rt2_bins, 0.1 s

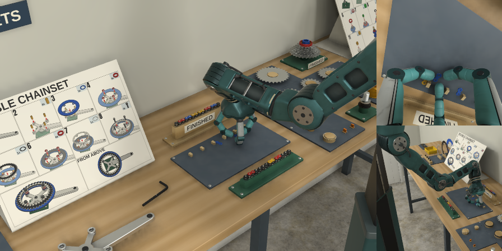R 370 349 -3, 0 0 -100, -65 76 0, 21, tips 0 -20 136, 16 9 136, -17 10 136. Base. Camera -808 364 843, 82 9 -56, 9 -100 -3

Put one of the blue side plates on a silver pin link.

0 128 128 129 128 128 128 210 128 128 128 128 128 128 128 128 128 128 128 128
